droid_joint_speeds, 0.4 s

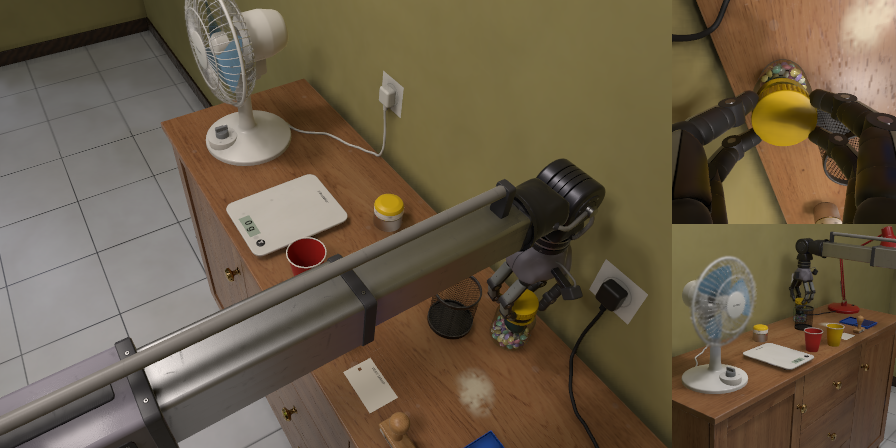R joints 89 212 213 0 -90 -168, 67 -906 108, 1 0 -100, 19 98 0, 41, tips 19 -28 146, 18 29 146, -18 30 146, -18 -28 146. Torso joints 824. Camera -251 -362 868, 59 -35 -73, -50 -87 0

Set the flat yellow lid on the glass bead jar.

[0.00, 0.002, 0.002, 0.00, 0.00, 0.00, 0.80, 0.000, 0.000, 0.000, 0.000, 0.000, 0.000, 0.000, 0.000, 0.000, 0.000, 0.000, 0.000, -0.001]
